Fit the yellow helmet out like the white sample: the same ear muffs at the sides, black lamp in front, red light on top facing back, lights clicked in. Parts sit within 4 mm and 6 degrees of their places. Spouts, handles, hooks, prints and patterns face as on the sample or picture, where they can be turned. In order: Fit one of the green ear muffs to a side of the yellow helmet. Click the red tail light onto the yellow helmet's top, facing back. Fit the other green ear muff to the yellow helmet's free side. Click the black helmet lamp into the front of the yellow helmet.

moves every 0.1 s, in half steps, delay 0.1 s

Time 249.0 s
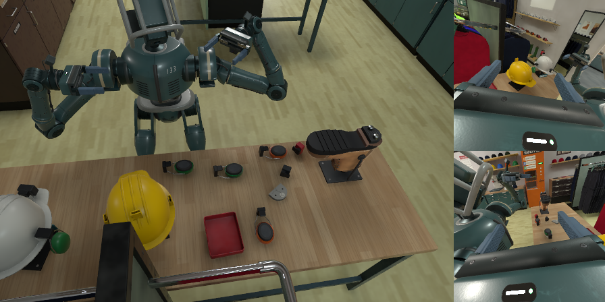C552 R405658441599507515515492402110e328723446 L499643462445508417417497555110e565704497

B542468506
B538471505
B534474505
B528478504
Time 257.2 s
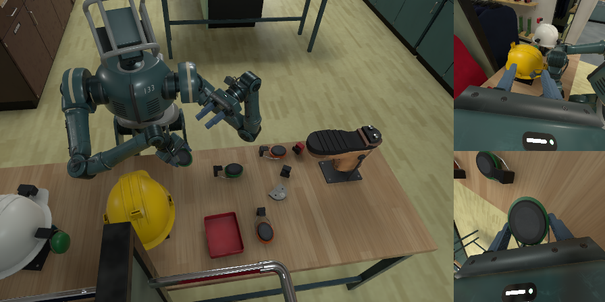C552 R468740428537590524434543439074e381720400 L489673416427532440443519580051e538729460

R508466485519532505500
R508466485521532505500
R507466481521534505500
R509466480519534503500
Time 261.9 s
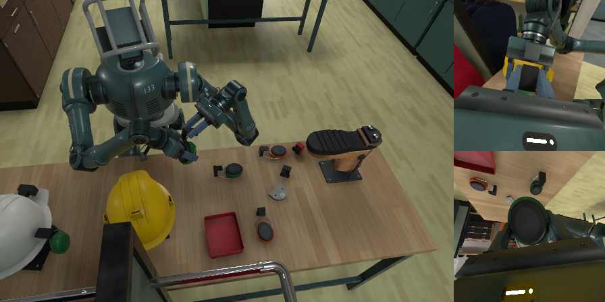C552 R480699403561576524444519580074e389704398 L477677407427534441444519580032e534730455

hold
hold
hold
hold
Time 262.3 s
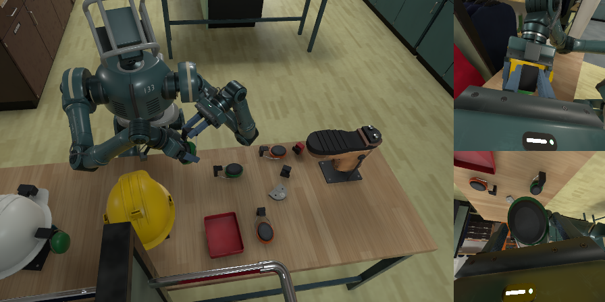C552 R480699403561576524444519580092e389704398 L477677407427534441444519580032e534730455

hold
R494492499
R481478493
R467460487
R457448485
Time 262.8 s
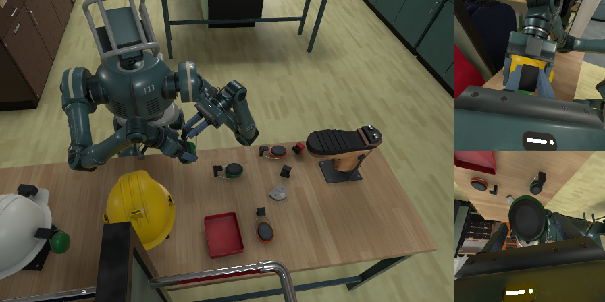C552 R477695402561576524444519581092e387702397 L477677407427534441444519580032e534730455

R459448484 L498514490503502495500
R463454486e489476494 L495540472511506490500
R474468490e495484497 L492566453520508485500
R487486494 L488584441523510480500
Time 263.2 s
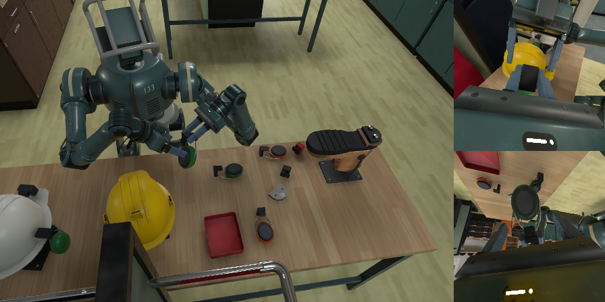C552 R470686399561576524444519581092e385698396 L476682403427540445447517583032e534730455

L488590437524512476500
L487594435526512475500e483496470
R502500500 L489594435526510475500e478494463
L489592435526510475500e479490461
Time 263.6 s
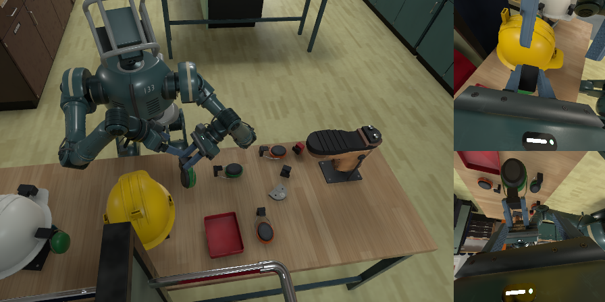C552 R469685399561576524444519581092e384697395 L473701390431561460457509590032e532729451

L491582443523510478500e491478469
L493566455517508483500e496476474
L497544470512506488500
L499522484
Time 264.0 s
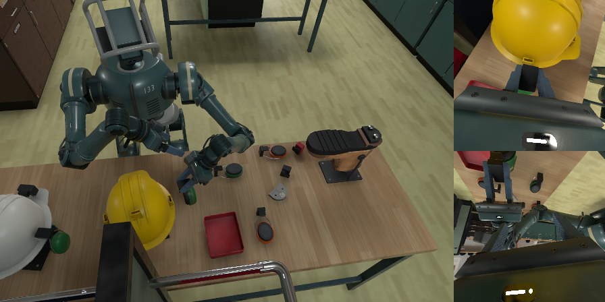C552 R469685399561576524444519581092e384697395 L472718378439576476464500593032e529726443

L501510492502500498500
L500504498
L500502500
L500502500
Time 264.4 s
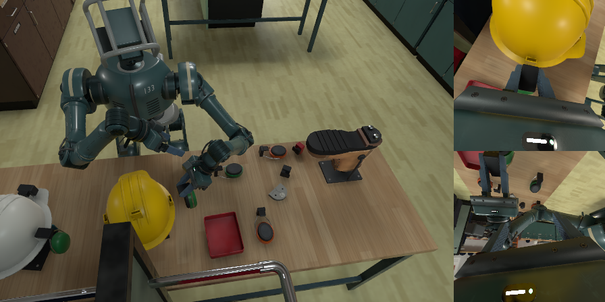C552 R469685399561576524444519581092e384697395 L471720377440577477464500593032e528726443

hold
hold
hold
L481502497
L464506492
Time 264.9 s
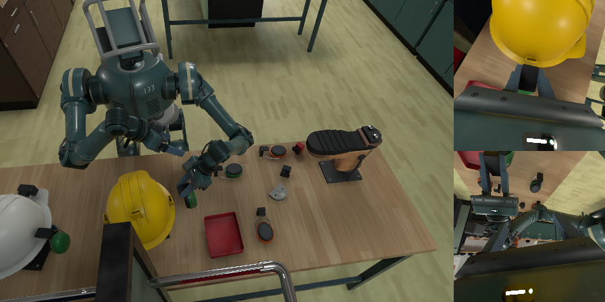C552 R469685399561576524444519581092e384697395 L471720377440577477464500593032e528726442

L458510491502502502500
L466510491
L481508495
L492506499
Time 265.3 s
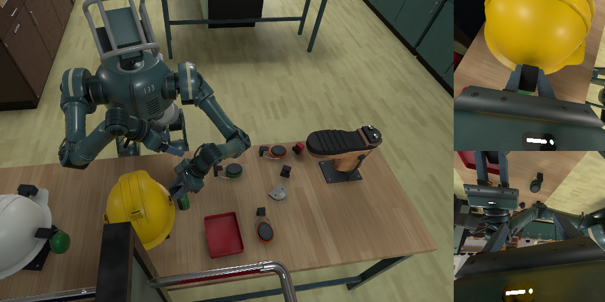C552 R469685399561576524444519581092e384697395 L464722375439576478465499594032e524727439

hold
hold
hold
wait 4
L500502500
